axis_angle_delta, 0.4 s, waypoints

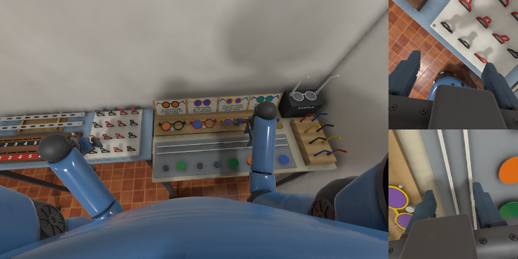R 434 -284 52, 1 0 -100, -100 -1 -1, 57. L 369 399 156, 32 20 -93, 53 -85 0, 94. Base. Camera 95 -5 801, 47 -3 -88, -6 -100 0

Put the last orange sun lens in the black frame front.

right position: -8.7 -0.6 -0.4; rotation: -0.10 0.99 -0.12 0.3
left position: 0.0 0.0 0.0
base: 0.0 0.0 0.0
